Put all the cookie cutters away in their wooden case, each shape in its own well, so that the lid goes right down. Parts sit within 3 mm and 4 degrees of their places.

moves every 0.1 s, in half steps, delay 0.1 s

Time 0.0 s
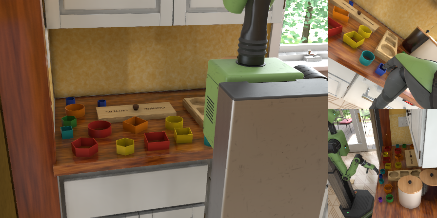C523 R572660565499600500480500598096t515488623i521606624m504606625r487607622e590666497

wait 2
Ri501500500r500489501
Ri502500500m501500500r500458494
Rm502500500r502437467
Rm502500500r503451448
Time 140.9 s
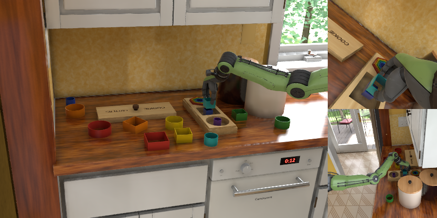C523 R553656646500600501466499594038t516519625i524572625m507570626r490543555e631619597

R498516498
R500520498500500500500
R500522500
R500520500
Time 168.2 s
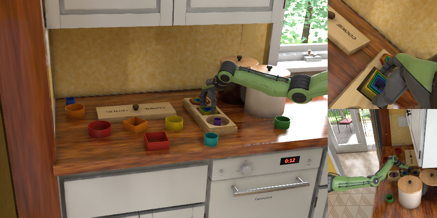C523 R552664644500600501461499592066t515507624i524589625m507587626r490543556e633623597

R500498500t500499500r500499505
R500492500r500499505
R500482500r500499505
R500472500500502500500r500499504
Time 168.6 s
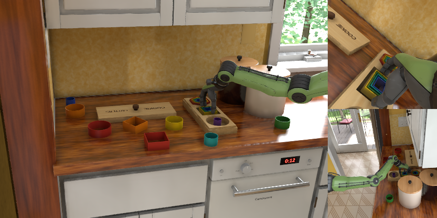C523 R552664644500600501461499592070t515504624i524589625m507589626r490542561e632623597

R500466496r500499503
R492464479500496500500
R482470458500488500500
R467480431500478500500
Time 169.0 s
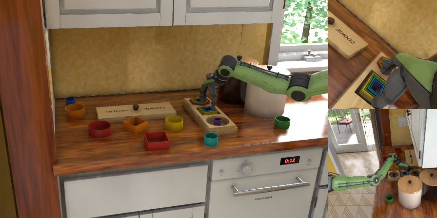C523 R552657643500600501461499592070t515504624i524589625m507589626r490540566e632622598

R459488412500470500500
R454494400500466500500
R453498398498464500500
R452500400498464500500
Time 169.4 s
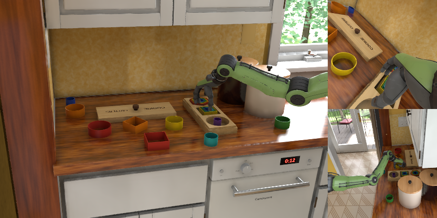C523 R544654627500600501444499583070t515504624i524589625m507589626r490540566e629625592

R454498404498464500500
R462498419500470500500
R472500441500478500500
R483500468
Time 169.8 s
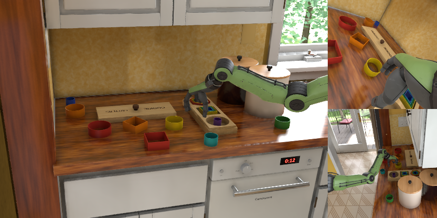C523 R535654608500600501426500567070t515504624i524589625m507589626r490540566e625626583

R493500487
hold
R500500500500500500500
B501500500
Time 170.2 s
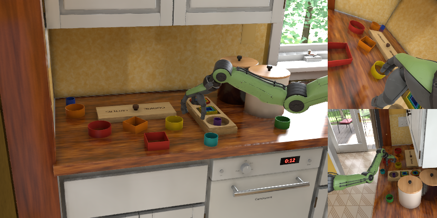C523 R533654604500600500423500564070t515504624i524589625m507589626r490540566e623626580

B506500499
B517500497
B531500495
B544500493
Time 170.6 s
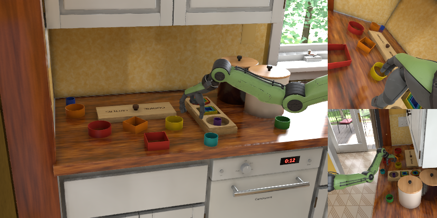C523 R531653605499600500423499564070t515504624i524589625m507589626r490540566e621626580

B554500492
B561500490
B566499488
B568499487
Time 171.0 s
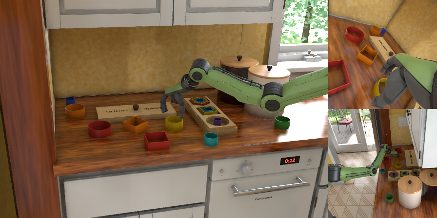C523 R510654606500600500425500566070t515504624i524589625m507589626r490540566e602626580

B567499488
B563500490
B557500490
B548500491
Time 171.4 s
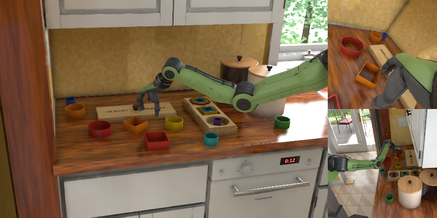C523 R486655610500600500427500568070t515504624i524589625m507589626r490540566e578626580

B538500492
B525500495
B512500497
hold
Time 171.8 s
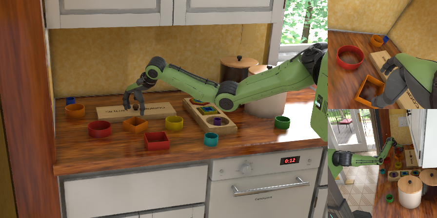C523 R474655612500600500428500570070t515504624i524589625m507589626r490540566e563626581

hold
hold
hold
hold
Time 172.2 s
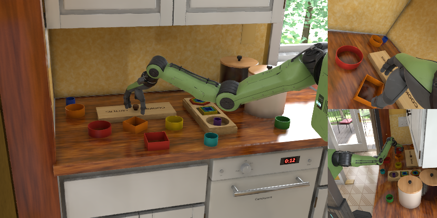C523 R475654612500600500428500570070t515504624i524589625m507589626r490540566e562626581

hold
hold
R502514500t500498500i500502500m499503500
R500530500t500491500i500509500m499509500
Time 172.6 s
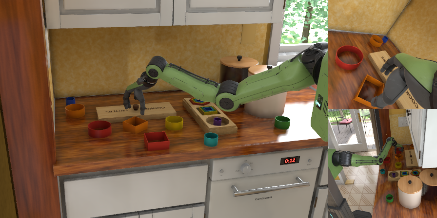C523 R475654612500600500428500570070t515504624i524589625m507589626r490540566e562626581

R500544500i500508500m500508500
R500542500
R502538498
R502532498500498500500
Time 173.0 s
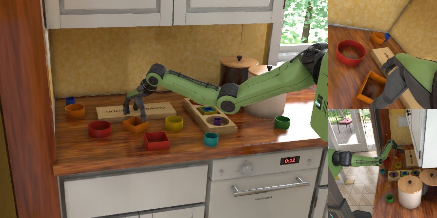C523 R475663612500600500428500570087t515495624i524597625m506597626r490540566e564628581

R500522500
R500514500
R500506500
R500504498
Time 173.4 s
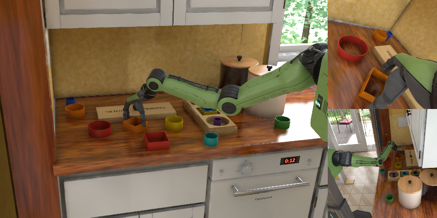C523 R475667612500600500428500569087t515495624i524598625m507598626r490540566e564630580

hold
hold
Rt500504500i500496500m500496500
Rt500505500i500495500
Rt500505500i500496500m500496500
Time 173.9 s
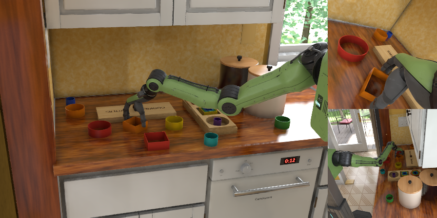C523 R475667612500600500428500569082t515498624i524595626m507595626r490540566e564630580

Rt500505500i500496500m500495500
Rt500505500i500496500m500495500
Rt500505500i500496500m500495500
Rt500505500i500496500m500495500
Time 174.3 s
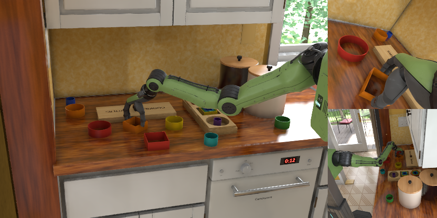C523 R475667612500600500428500569071t515504624i524590625m506590626r490540566e564630580

Rt500499500i500495500m500500499
Rt500502500i500499500m500499500
Rt500508500i500499500m500497499r500500499
Rt500514500i500497500m500495500r500500497
Ri500495500m500494499
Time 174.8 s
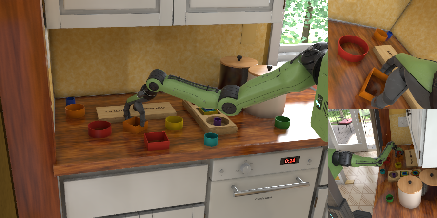C523 R475667612500600500428500569069t515505624i524588625m506589625r490540565e564630580

R500498500t500513500i499493500m500493500r500500497
R500488500r500500497
R500476500r500500497
R500464500500502500500t501513500i500494500r500500497
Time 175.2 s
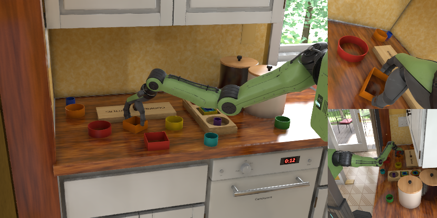C523 R475666612500600500428500569068t515505624i523588625m507589625r490540561e564630580

R504456500500504500500
R518454502500508500500r500501497
R539460506500516500500
R565474511500524500500
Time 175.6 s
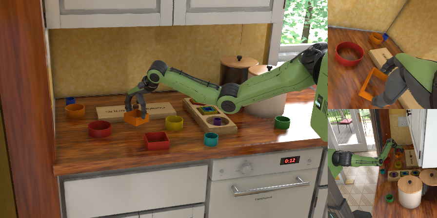C523 R477657612500600500431500572068t515505624i524588625m507589626r490541558e564628581

R582484514500530500500r499501499
R586494513500534498500
R582498512500534498500
R565500509500528498500
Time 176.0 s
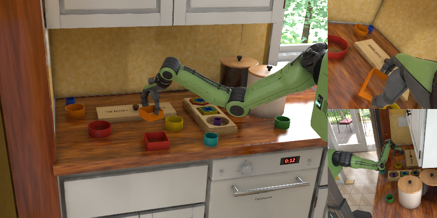C523 R493654615500600500448500585068t515505624i524588625m507589626r489542556e573634587

R545500507500520500500
R522500504500512500500
hold
R502500500500500498500
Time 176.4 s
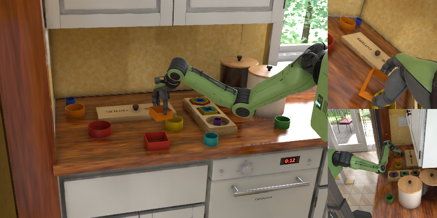C523 R501654616499600500459500591068t515505624i524588625m507589626r489542556e579637591

hold
R500500500 B499500499
B492500489
B479501472
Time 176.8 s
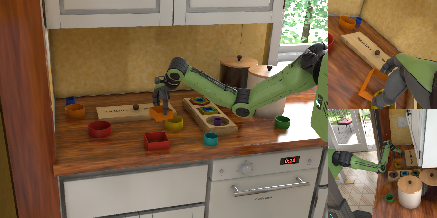C523 R501654616500600500459500591068t515505624i524588625m507589626r489542556e579636591

R506498501 B465501453
R513494505 B457502442
B456502441
B462502448
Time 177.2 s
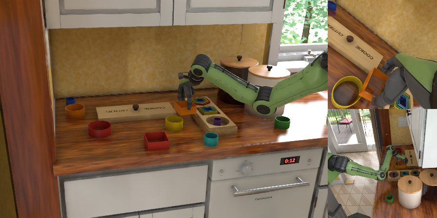C523 R532654635500600500471500596068t515505624i524588625m507589626r489542556e602636598

B474501466
B489500485
R492504497
hold
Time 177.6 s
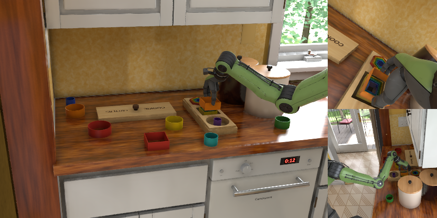C523 R553654644500600500480500598068t515505624i524588625m507589626r489542556e624636602

hold
hold
hold
hold
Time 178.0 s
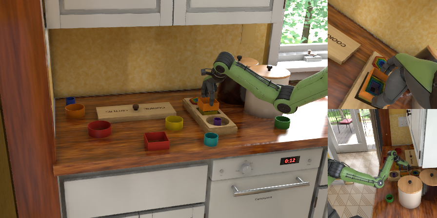C523 R552654643500600500479500598068t515505624i524588625m507589626r489542556e623637602

hold
R500506504500498498500
R503510506502498498500
R505518506
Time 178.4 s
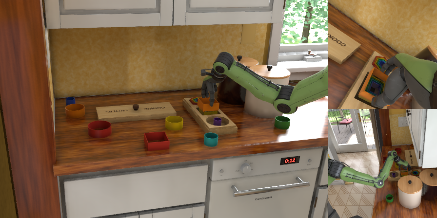C523 R552655644501600500479500598068t515505624i524588625m507589626r489542556e623637602

R500524502500498500500
R500526500
R500524500
R500522500
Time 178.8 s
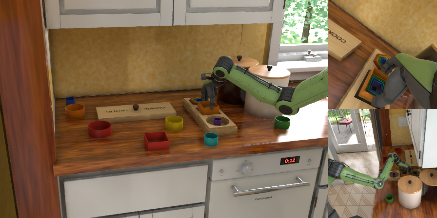C523 R552660644501600500478500597068t515505624i524588625m507589626r489542556e625638602

R500520500
R500516500
R500510498
R500504498
